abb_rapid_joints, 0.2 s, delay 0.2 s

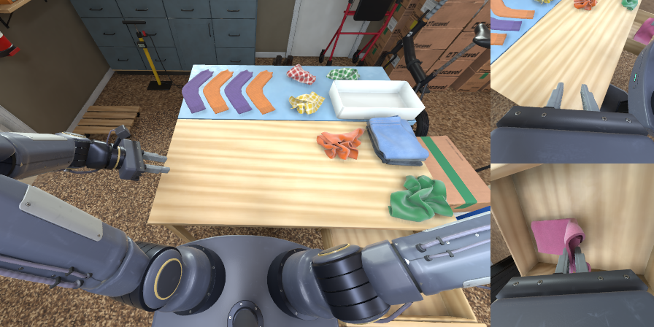R joints 68 35 -21 102 16 44 -97, 105 -534 786, -1 30 -95, 0 -95 -30, 10. L joints -8 8 -48 120 40 61 -129, 362 270 1009, 30 -64 -71, -90 -43 0, 34. Torso joints 528. Base. Camera 41 1 1528, 54 2 -84, 3 -100 0
T_ROB_R: MoveAbsJ [68.1,34.8,-20.7,101.9,16.2,43.8,-96.7], vmax, fine, tool0;
T_ROB_R: g_MoveTo 10.3;
T_ROB_L: MoveAbsJ [-8.3,8.3,-47.7,119.6,39.8,61.0,-129.1], vmax, fine, tool0;
T_ROB_L: g_MoveTo 33.8;
Set_torso [527.8];
Set_base [0.0,0.0,0.0];

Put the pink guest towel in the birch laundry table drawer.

T_ROB_R: MoveAbsJ [70.5,41.5,-19.4,93.3,17.4,44.2,-97.1], vmax, fine, tool0;
T_ROB_R: g_MoveTo 5.3;
Set_base [0.1,0.0,0.0];
